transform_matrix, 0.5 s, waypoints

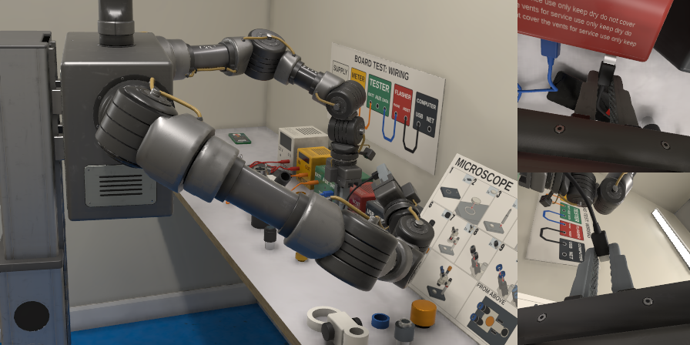R 601 26 240, 10 94 33, -64 -19 75, 15. L 613 313 53, 0 0 -100, 15 -99 0, 15. Base. Camera 4 -1352 716, 22 93 -31, 98 -22 3
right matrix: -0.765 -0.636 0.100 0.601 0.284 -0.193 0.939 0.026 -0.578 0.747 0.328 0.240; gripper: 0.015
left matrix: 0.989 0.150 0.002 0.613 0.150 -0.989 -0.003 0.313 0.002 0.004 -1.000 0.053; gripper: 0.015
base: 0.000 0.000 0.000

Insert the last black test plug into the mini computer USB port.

right matrix: -0.765 -0.636 0.100 0.601 0.283 -0.193 0.939 0.026 -0.578 0.747 0.328 0.240; gripper: 0.000
left matrix: 0.989 0.149 0.003 0.632 0.149 -0.989 -0.003 0.316 0.002 0.003 -1.000 0.052; gripper: 0.000
